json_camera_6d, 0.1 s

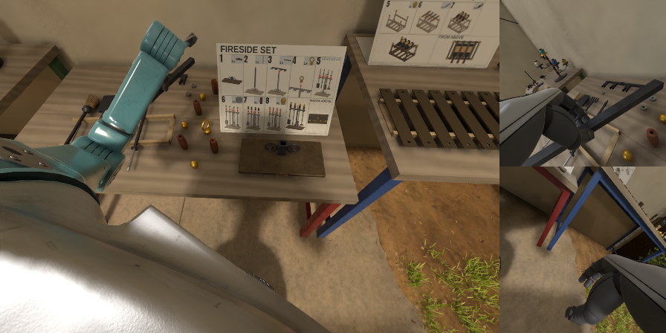R 346 616 428, 0 52 85, 55 -71 44, 50, tips 15 14 125, 21 80 125, 4 79 125. L -265 -240 611, -3 28 96, 91 41 -10, 10, tips 15 -34 124, 22 -58 125, 5 -60 126. Base. Head 33 59. Camera 1245, 0 -52 -85
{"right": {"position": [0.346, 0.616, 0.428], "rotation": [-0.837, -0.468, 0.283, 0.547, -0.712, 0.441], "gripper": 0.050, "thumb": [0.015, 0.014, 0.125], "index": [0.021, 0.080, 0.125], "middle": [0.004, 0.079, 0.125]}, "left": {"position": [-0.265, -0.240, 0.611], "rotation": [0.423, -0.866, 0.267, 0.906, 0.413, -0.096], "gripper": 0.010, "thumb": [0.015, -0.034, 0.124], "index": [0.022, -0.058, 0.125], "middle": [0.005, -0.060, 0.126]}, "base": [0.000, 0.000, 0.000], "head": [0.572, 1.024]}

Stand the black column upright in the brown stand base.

{"right": {"position": [0.347, 0.617, 0.428], "rotation": [-0.837, -0.468, 0.282, 0.546, -0.712, 0.441], "gripper": 0.050, "thumb": [0.015, 0.014, 0.125], "index": [0.021, 0.080, 0.126], "middle": [0.004, 0.080, 0.125]}, "left": {"position": [-0.246, -0.255, 0.582], "rotation": [0.534, -0.807, 0.251, 0.845, 0.520, -0.126], "gripper": 0.000, "thumb": [0.019, -0.062, 0.112], "index": [0.020, -0.041, 0.117], "middle": [0.005, -0.049, 0.121]}, "base": [0.000, 0.000, 0.000], "head": [0.572, 1.024]}
